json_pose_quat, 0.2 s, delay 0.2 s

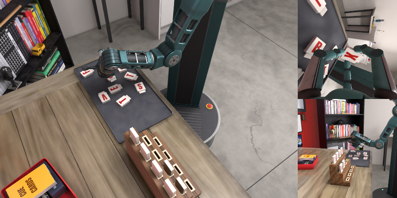R 148 -392 845, -87 -18 -46, -49 42 76, 33, tips 0 -17 149, 24 14 151, -26 15 151. Base. Camera 920 -97 1587, -60 -9 -79, -13 99 -1
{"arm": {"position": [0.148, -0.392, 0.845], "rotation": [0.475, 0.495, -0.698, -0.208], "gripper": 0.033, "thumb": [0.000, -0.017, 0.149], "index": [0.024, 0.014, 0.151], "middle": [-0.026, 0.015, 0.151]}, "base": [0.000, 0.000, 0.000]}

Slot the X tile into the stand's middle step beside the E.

{"arm": {"position": [0.191, -0.372, 0.888], "rotation": [0.671, 0.561, -0.381, -0.299], "gripper": 0.019, "thumb": [0.000, 0.000, 0.139], "index": [-0.011, -0.003, 0.129], "middle": [0.009, -0.002, 0.130]}}
